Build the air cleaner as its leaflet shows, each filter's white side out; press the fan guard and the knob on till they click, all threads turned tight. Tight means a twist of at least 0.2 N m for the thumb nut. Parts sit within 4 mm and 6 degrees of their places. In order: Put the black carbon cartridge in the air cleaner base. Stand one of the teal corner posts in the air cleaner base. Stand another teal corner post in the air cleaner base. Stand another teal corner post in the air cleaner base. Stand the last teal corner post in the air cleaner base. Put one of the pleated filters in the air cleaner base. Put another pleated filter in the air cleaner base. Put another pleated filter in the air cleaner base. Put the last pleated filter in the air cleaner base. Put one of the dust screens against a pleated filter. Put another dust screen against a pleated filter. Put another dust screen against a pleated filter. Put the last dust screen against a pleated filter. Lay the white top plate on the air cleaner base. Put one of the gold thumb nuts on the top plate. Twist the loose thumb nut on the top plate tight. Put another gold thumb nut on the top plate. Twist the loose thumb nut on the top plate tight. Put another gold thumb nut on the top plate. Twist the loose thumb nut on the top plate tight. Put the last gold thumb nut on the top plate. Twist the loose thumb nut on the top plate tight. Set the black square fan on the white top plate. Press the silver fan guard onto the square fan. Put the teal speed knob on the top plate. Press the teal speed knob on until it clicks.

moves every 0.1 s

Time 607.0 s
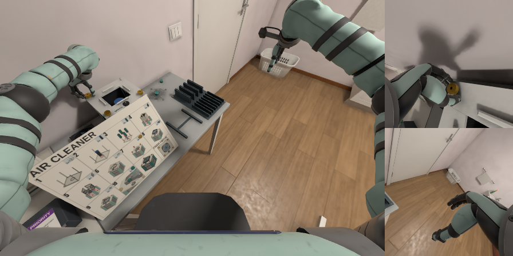C555 R580572381499600497554503584068t512498604i518580605m503580605e605542299 L374606374500600500598500518033t512484604i518438606m503437605e403552303 E500552

hold
Lt501496500i500504500m500503500
Lt501494500i500506500m500505500
Li500506500m500505500
Lt500495500i500506500m500505500
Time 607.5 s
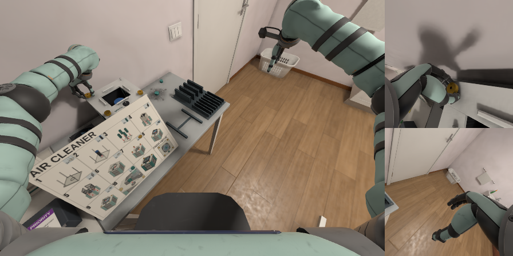C555 R580572381499600497554503584068t512498604i518580605m503580605e605542299 L375606374500600500598500518024t513479604i518443606m503442605e403552303 E500552

Lt500496500m500505500
Lt500494498i500505498m500502499
Lt501487496i499510496m500503498
Lt502481493i499514495m501504498
Lt502482494i499513496
Lt502482494i499514496m500504499
L500498498500502500500
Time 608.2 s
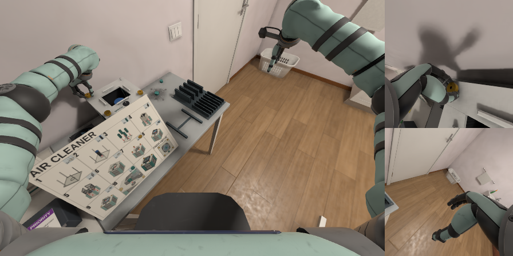C555 R580572381499600497554503584068t512498604i518580605m503580605e605542299 L375606374500600500598500518017t513476604i517445605m504447604e403552303 E500552

L500498498500514500500t502482494
L500498498500529500500e467493479
L500499498500539500500
L500499497500544499500
L500498498500547499500
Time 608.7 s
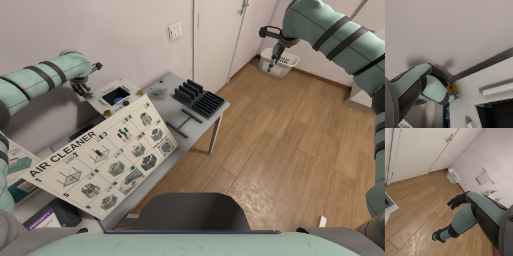C555 R580572381499600497554503584068t512498604i518580605m503580605e605542299 L375606374499600500596501473017t513476604i517445606m503447604e387549292 E500552

L500499498500548499500
L501499498501547499500
L501499498501547499500
L501499498500548499500t500483494i500516494
L501499498500548499500
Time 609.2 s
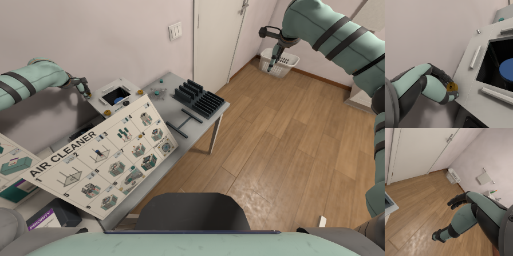C555 R580572381499600497554503584068t512498604i518580605m503580605e605542299 L375606374500600499530499405017t513475604i517444606m503447604e377549279 E500552

L501498498501547500500
L501498498501546500500
L500498499500542499500
L501498499500535499500
L502498498501521500500
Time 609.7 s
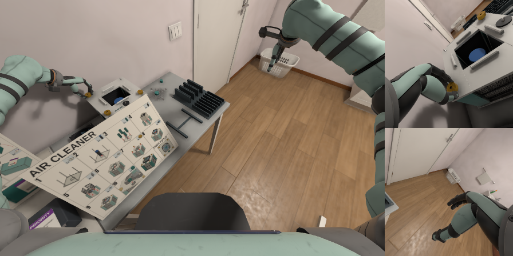C555 R580572381499600497554503584068t512498604i518580605m503580605e605542299 L374606374500600500457500409017t513475604i517444605m503447604e383557286 E500552

hold
L501498498500501500500
hold
hold
Lt501487497i500512497
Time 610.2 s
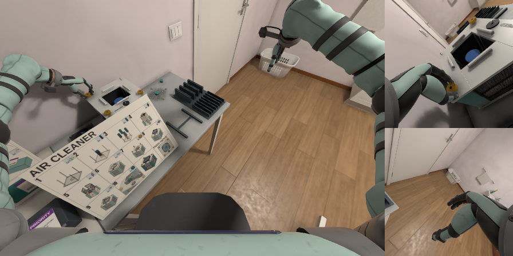C555 R580572381499600497554503584068t512498604i518580605m503580605e605542299 L375606374501600500447501415017t512475604i517445605m503447604e385557287 E500552

Lt500496499i500504499m500501500
Lt500501500i500499500m500499500
Li500498500m500498500
Lt500501500i500498500m500498500
Lt500502500i500498500m500497500
L501498498t500506500i500495500m500494500
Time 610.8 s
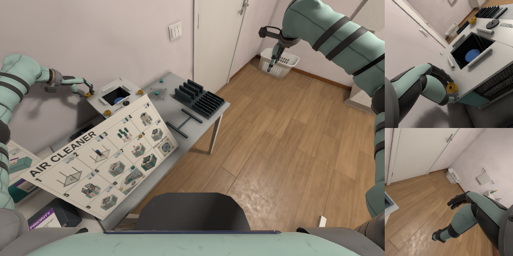C555 R580572381499600497554503584068t512498604i518580605m503580605e605542299 L375606374500600500447500415023t512478604i518441606m503443605e385557287 E500552

Lm500494500
Lt501504500
hold
hold
hold
L501498498500498500500
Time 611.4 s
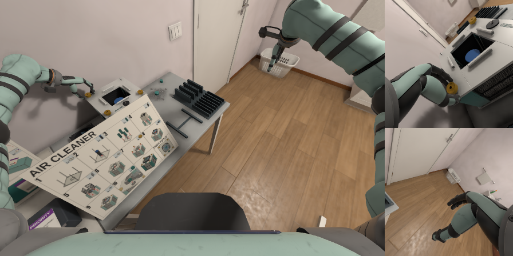C555 R580572381499600497554503584068t512498604i518580605m503580605e605542299 L375606374501600500447500415033t513483604i518437606m503438605e385557287 E500552

L501498498500485501500
L501498498500471501500e481490479
L501498498500461500500t500501501m501499501
L501497498500456499500
L502498499501455499500
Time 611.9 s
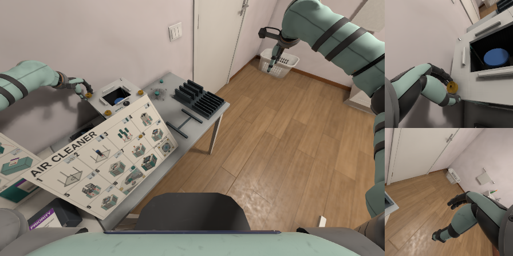C555 R580572382499600497554503584068t512498604i518580605m503580605e605542299 L375607374500600499500499400034t513484605i518437606m504437605e377551279 E500552

L502498500501454500500
L502498500500453500500
L501498500500453500500
L500497499500452501500
L500497499500453501500e526501532
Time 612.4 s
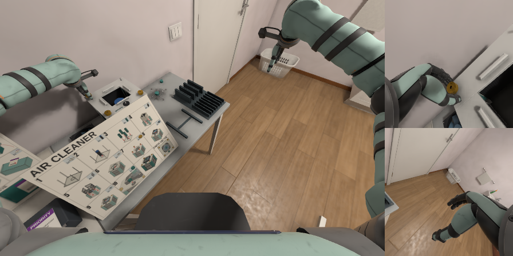C555 R580572382499600497554503584068t512498604i518580605m503580605e605542299 L375607374501600500578499437034t513484605i518437606m504437606e382548285 E500552

L501497499500453501500
L501497499499454501500
L501498499499458501500
L502499498499464501500
L502499497499479500500
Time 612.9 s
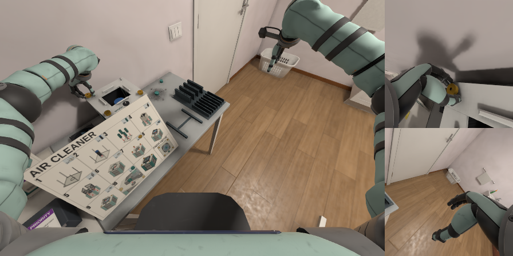C555 R580572381499600497554503584068t512498604i518580605m503580605e605542299 L374606374500600501599500516034t513484605i518437606m504437606e401550302 E500552

L502498497499493500500
hold
hold
hold
hold
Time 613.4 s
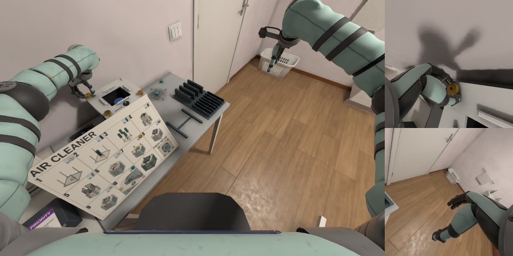C555 R580572381499600497554503584068t512498604i518580605m503580605e605542299 L374606374500600500598500518034t513484605i518437606m504437606e404551304 E500552

Lt500493500i500506500m500506500
hold
Lt500494500i500506500m500506500
Lt500498499i500502499m500501499
Lt500494498i500504499m500502499
Lt501486496i500509497m500504498
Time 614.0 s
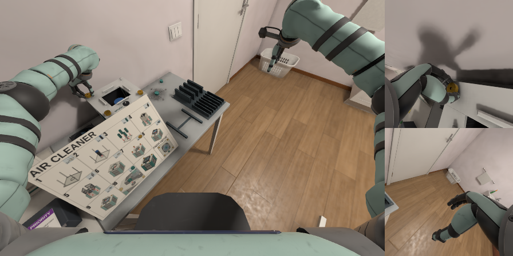C555 R580572381499600497554503584068t512498604i518580605m503580605e605542299 L375606374500600500598500518021t513478604i518444605m504443605e404551304 E500552

Lt502480493i499513496m500506498
hold
L500498497t502481494
Li500513496
L500498497500508500500
L500498497500522500500
L500498497500534500500
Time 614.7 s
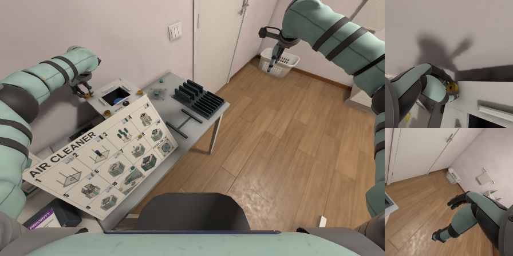C555 R580572381499600497554503584068t512498604i518580605m503580605e605542298 L374606374499600500600501503017t513476604i518445605m504446604e397550299 E500552

L500499497500542499500
L500499497500546499500
L500498498500547499500e473494472
L500498498500547499500
L501499498501547499500
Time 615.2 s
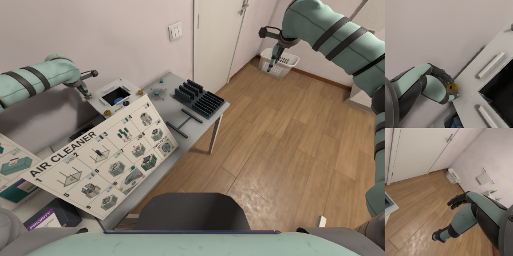C555 R580572381499600497554503584068t512498604i518580605m503580605e605542299 L375606374500600499569500427017t514475604i519444605m504446604e381547284 E500552

L501499498501547499500
L501498498500547499500
L501498498500547500500
L501498499501547500500
L501498499501544499500
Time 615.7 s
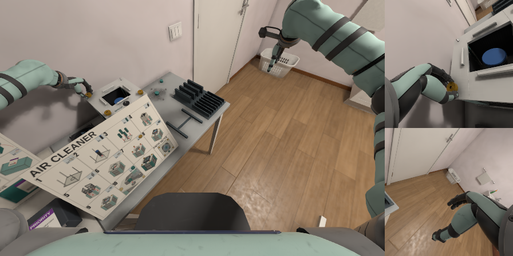C555 R580572381499600497554503584068t512498604i518580605m503580605e605542299 L375606374499600499487499401017t513474604i519444605m504445604e378552279 E500552

L501498499500540499500
L501499498500529499500
L502498498501513500500
L502498498
hold
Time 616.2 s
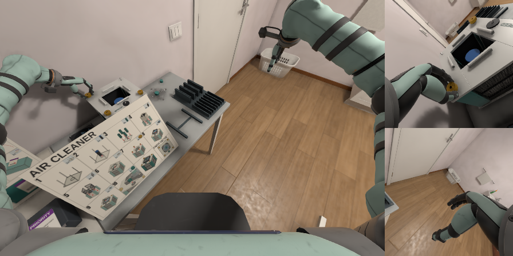C555 R580572381499600497554503584068t512498604i518580605m503580605e605542299 L374606374500600500447500415017t513474604i519444605m504445604e384556286 E500552

hold
Lt501492498i499508498m500503499
Lt501500500i500501500m500501500
Lt500501500i500499500m500499500
Lt500501500i500498500m500498500
Lt500501500i500498500m500497500
Lt500502500i500497500m500497500
Lt500507500i500495500m500494500
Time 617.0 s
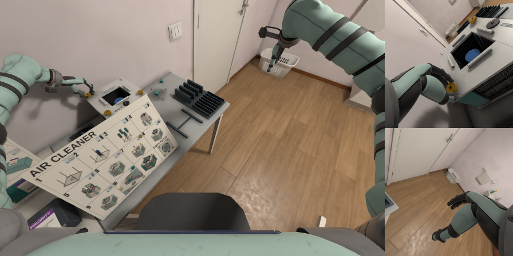C555 R580572381499600497554503584068t512498604i518580605m503580605e605542299 L375606374500600500447500415023t513478604i519441605m503442605e384557287 E500552

Li499497500
Lm500497501
hold
hold
hold
L501498498500492500500
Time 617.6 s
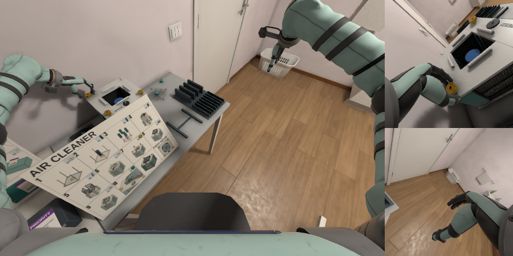C555 R580572381499600497554503584068t512498604i518580605m503580605e605542299 L375606374500600500447500415033t512484604i518438605m503438605e384557287 E500552

L501498498500478500500
L501497498500466500500
L501498498500459500500e488479486
L502498499500456500500
L502498499501455500500
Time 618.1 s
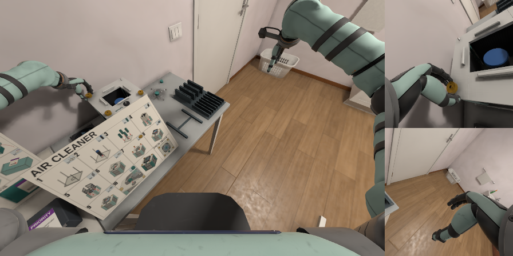C555 R580572382499600497554503584068t512498604i518580605m503580605e605542299 L375607374500600499500499400034t512484604i518438605m503438606e377549279 E500552

L501498499501454500500
L501497500500453500500
L500498500500453500500
L500498499500454501500
L500498499500453501500
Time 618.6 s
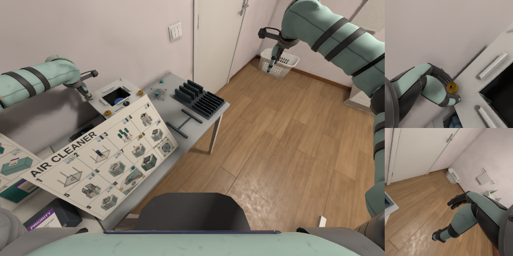C555 R580572382499600497554503584068t512498604i518580605m503580605e605542299 L375607374501600501582499443034t512484604i518438605m503437606e383547287 E500552

L501497499499453501500
L502497499499456501500
L502498499499461501500
L502499498499472501500
L502499497499487500500
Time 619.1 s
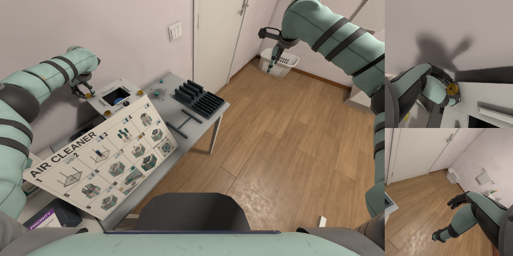C555 R580573381499600497554503584068t512498604i518580605m503580605e605542299 L374607374500600501599500513034t512484604i518438605m503437606e401551302 E500552

hold
hold
hold
hold
L501498498t500496500i500503500m500503500
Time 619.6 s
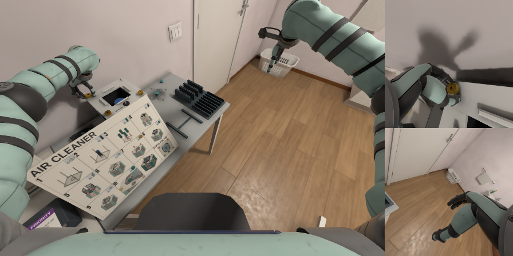C555 R580572381499600497554503584068t512498604i518580605m503580605e605542299 L375607374500600500599500516034t512484604i518438605m503437606e403551303 E500552

Lt500494500i500505500m500506500
Li500505500
Lt500495500i500506500m500506500
Lt500496500
Lt500497499i500503499m500502499
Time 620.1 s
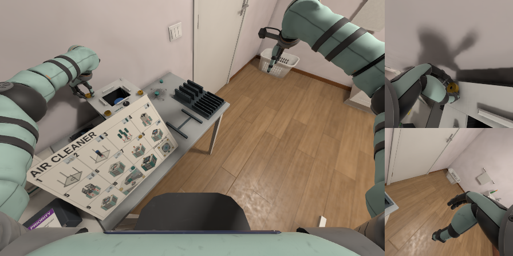C555 R580572381499600497554503584068t512498604i518580605m503580605e605542299 L375607374500600500599500516018t513477604i518445605m503446604e403551303 E500552

Lt501490497i500507497m500502498
Lt502482494i500511496m500505497
Lt502481494i499512496
Li499513496m500505499
L500498498500503500500
L500498498500515500500e484493491
L500498498500528500500
L500498498500537500500
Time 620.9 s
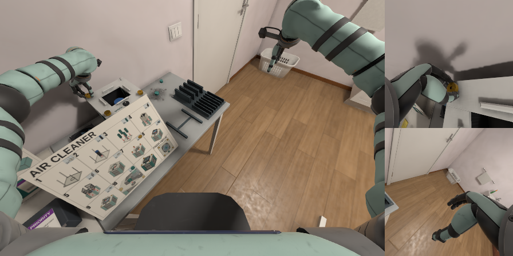C555 R580572381499600497554503584068t512498604i518580605m503580605e605542299 L374606374499600500600501494017t513476604i517445605m503448605e395548298 E500552

L500498498500543499500
L500498498500546499500
L501498498501546499500
L501498498501546499500
L501498498500547499500
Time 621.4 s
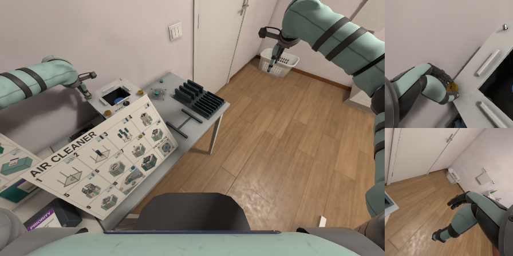C555 R580572381499600497554503584068t512498604i518580605m503580605e605542299 L375606374500600500562500421017t513475604i517444605m503447605e380546283 E500552

L501498498500547499500
L501498498500546499500
L501498498501545500500
L501498498501545500500
L501498498501541499500
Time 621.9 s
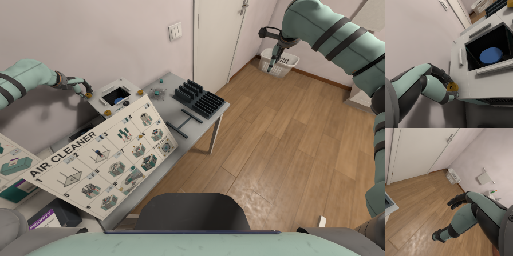C555 R580572381499600497554503584068t512498604i518580605m503580605e605542299 L375606374499600499480499402017t513475604i517444605m503447605e379552280 E500552

L502498498501534499500t500484494i500515495m501505498
L502498498500520500500
L502498498500507500500
hold
hold
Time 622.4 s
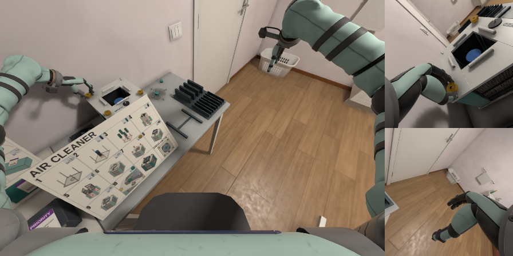C555 R580572381499600497554503584068t512498604i518580605m503580605e605542298 L375607374501600500449500414017t511475604i519445605m503447605e384556286 E500552

Lt502487496i499510497m500504498
Lt501496499i499503499m500502499
Lt500501500i500499500m500499500
Lt500501500i500499500
Lt500502500i500499500m500498500
Lt501502500i500498500m500498500
Lt501506500i500494500m500493500
Lm500493500
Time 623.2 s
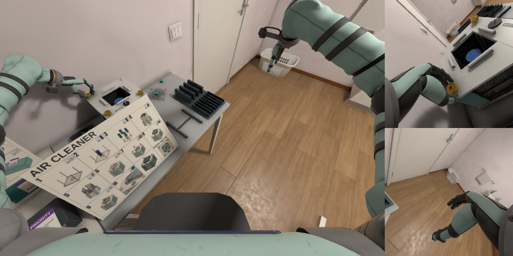C555 R580572381499600497554503584068t512498604i518580605m503580605e605542299 L375607374500600500449500414025t511479604i518440605m503442605e384556286 E500552

Lt501504500i500497500m500495500
Lt501502501i499500500
hold
L501497498
L501497498500498500500
L501498498500485500500
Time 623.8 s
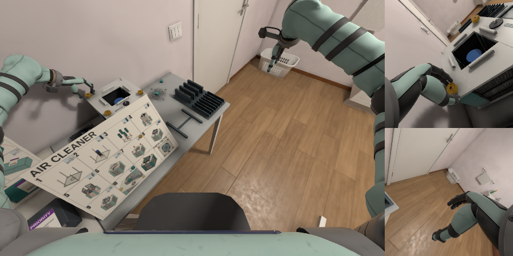C555 R580572381499600497554503584068t512498604i518580605m503580605e605542299 L375606374501600500451500413033t512484605i518438605m503437605e384556286 E500552

L501498498500469501500e482486480
L501498498500459500500
L501498498501454500500
L502498499501452500500
L502498500500451500500
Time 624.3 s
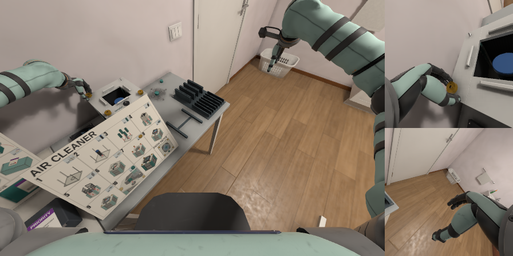C555 R580572382499600497554503584068t512498604i518580605m503580605e605542299 L375607374500600499533499406033t512484605i518438605m503437605e377546279 E500552

L501497500500450500500
L500497500500450501500
L500498499500450501500e525501531
L500498499500451501500
L501497499500455501500
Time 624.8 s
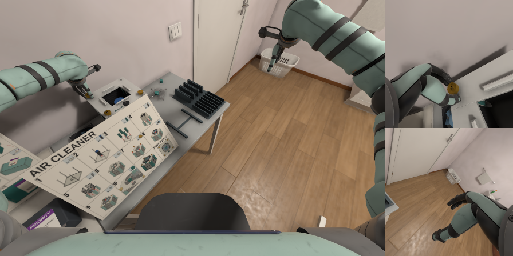C555 R580572381499600497554503584068t512498604i518580605m503580605e605542299 L374606374501600501595500470033t512484605i518438605m503437605e387545291 E500552

L502497498499462501500
L502498498499478501500
hold
L500498497499499500500
hold
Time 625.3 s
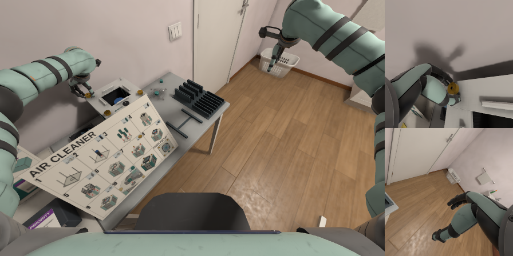C555 R580572381499600497554503584068t512498604i518580605m503580605e605542299 L374606374500600500600500497033t512484605i518438605m503437605e395547298 E500552

hold
hold
hold
L501499499
L500498500
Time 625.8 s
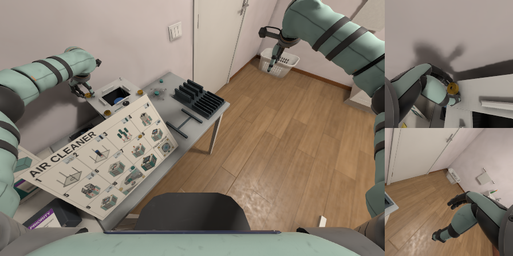C555 R580572381499600497554503584068t512498604i518580605m503580605e605542299 L375606374500600500600500497033t512484605i518438605m503437605e396547299 E500552

L500498499
hold
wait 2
Lt500494500i500505500m500504500
hold
Lt500494500i500505500m500504500
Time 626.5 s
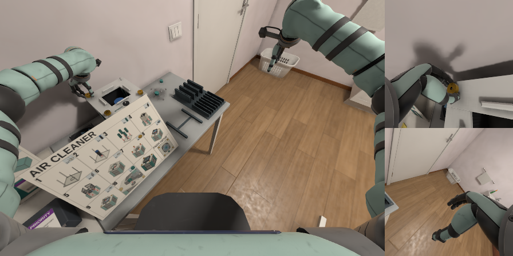C555 R580572381499600497554503584068t512498604i518580605m503580605e605542299 L374606374500600500600500497025t512479605i518442605m503441605e396547299 E500552

Lt500495500i500505500m500504500
Lt500500499m500504500
Li500501500m500504500
Lt501491498i500505499m500501500
Lt502483496i500510497m500502499
Lt502478493i499513495m500504498
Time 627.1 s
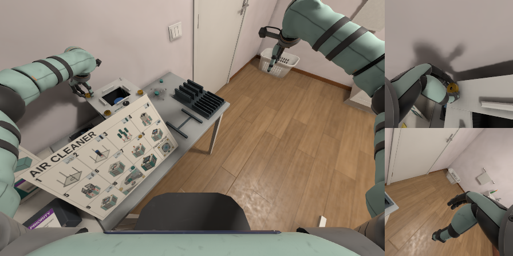C555 R580572381499600497554503584068t512498604i518580605m503580605e605542299 L375606374500600500600500497019t513477604i518445606m503445605e396547299 E500552

hold
Lt502480493i499514495m501505498
L500498498
L501498498500508500500
L501498498500522500500
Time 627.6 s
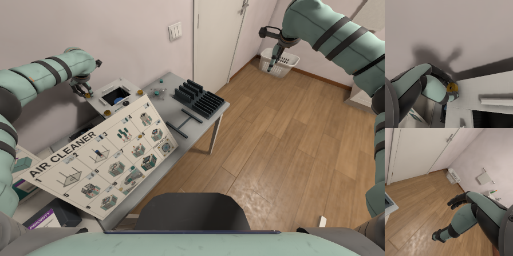C555 R580572381499600497554503584068t512498604i518580605m503580605e605542299 L375606374500600500599500487018t513475604i518445605m504445605e395547298 E500552

L500498498500535500500
L500498498500543500500
L500498498500547499500e475495474
L500498499500548499500
L501498499501548499500
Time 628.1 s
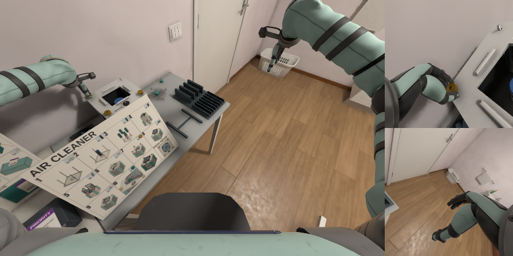C555 R580572381499600497554503584068t512498604i518580605m503580605e605542299 L375606374500600499564499423018t513475604i518445605m504445604e381545284 E500552

L501498499501547499500
L500498499501547499500
R501499499 L500498499501548500500
L500498499501545500500
L500498499500540499500t498481494
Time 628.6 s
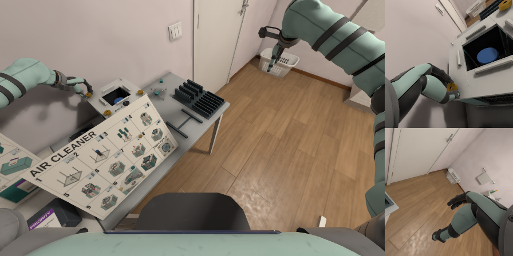C555 R580572382499600497554503584068t512498604i518580605m503580605e605542299 L375606374499600499474499403017t516475604i517445605m504446604e378551280 E500552

L501498499501530499500
L501498499501514499500
L501498499
Lt495481493m500503499
hold
Lt497490497i500507498m500502499
Lt501500500i500501500m501500500
